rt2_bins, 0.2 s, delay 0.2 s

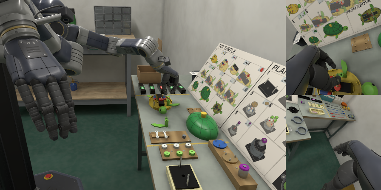R 494 -316 245, 0 0 -100, 89 -45 0, 96, tips 15 -12 123, 21 106 124, 4 106 125, -13 107 122, -28 104 102. L 590 308 75, 0 0 -100, -67 -74 0, 10, tips 15 -29 124, 15 -65 126, 7 -43 73, -10 -40 66, -22 -39 60. Camera 755 -599 436, -28 88 -38, 95 32 3

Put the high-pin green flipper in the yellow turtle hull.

0 128 128 128 128 128 128 0 128 128 128 128 128 128 128 128 128 128 128 128 128 128 128 133 101 128 128 128 85 224 128 128 128 128 128 128 128 128 128 128 128 128 128 128 128
